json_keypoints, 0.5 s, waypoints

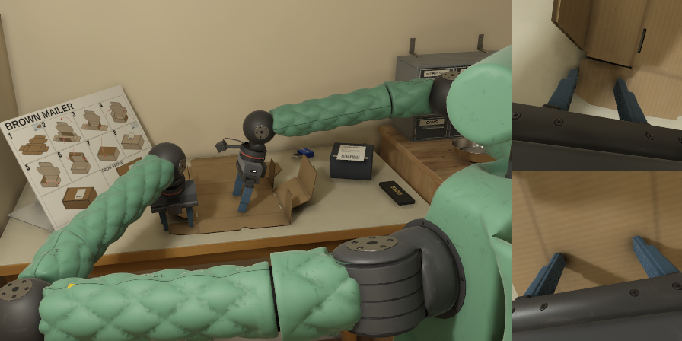R 797 165 17, 7 27 -96, 97 -26 0, 94. L 740 357 17, 32 -16 -93, -26 -96 8, 51. Camera -533 713 698, 84 -38 -38, -42 -91 -2
{"right": {"points": [788.7, 132.5, 132.1, 742.1, 179.8, 16.9, 852.7, 150.3, 16.9]}, "left": {"points": [702.0, 376.3, 129.3, 731.0, 322.7, 20.1, 749.1, 390.9, 14.4]}}

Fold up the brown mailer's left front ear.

{"right": {"points": [789.1, 134.2, 118.6, 742.0, 181.0, 3.3, 852.8, 151.5, 3.1]}, "left": {"points": [705.4, 383.3, 153.4, 730.0, 316.1, 51.0, 747.8, 381.8, 35.9]}}
